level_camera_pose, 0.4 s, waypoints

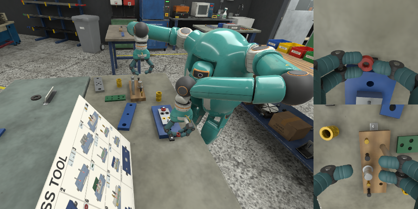R -73 387 856, 0 100 1, -98 0 -19, 34, tips 0 -26 129, 12 25 130, -12 25 131. L 109 497 489, 0 100 0, -97 0 -22, 12, tips 0 17 129, 12 -13 131, -12 -11 131. Base. Camera 553, 2 57 82, 100 -3 0
R482597464500600501402500481034t500500500i500500500m500500500 L527624372500600500403500478012t500500500i500500500m500500500 B500500500

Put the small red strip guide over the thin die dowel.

L520619394500600500402500481000t500497499i500503499m500504498
